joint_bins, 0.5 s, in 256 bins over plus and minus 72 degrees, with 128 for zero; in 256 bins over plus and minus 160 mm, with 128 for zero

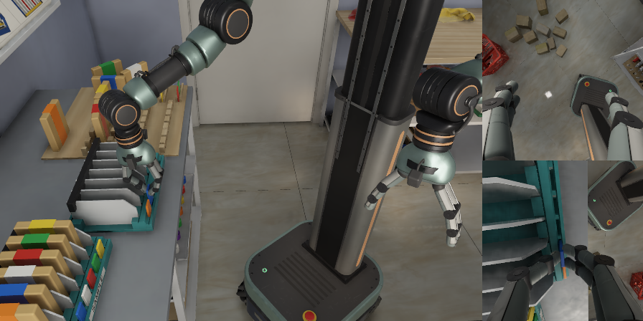R joints 21 -2 51 2 -76 -141, 489 -207 78, -8 6 -100, -77 63 10, 0, tips 0 -10 145, 12 7 146, -12 8 146. L joints -49 17 136 0 -79 116, 204 309 221, 16 16 -98, 21 -97 -12, 126, tips 0 75 145, 12 -74 147, -12 -74 147. Torso joints 935. Base. Camera 724 472 741, -47 -60 -65, -78 62 0

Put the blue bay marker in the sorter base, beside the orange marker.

131 128 119 128 134 128 0 128 128 128 128 128 128 128 128 128 128 128 128 128 128 128 255 128 128 128 128 128 128 128 128 128 128 128 128 128
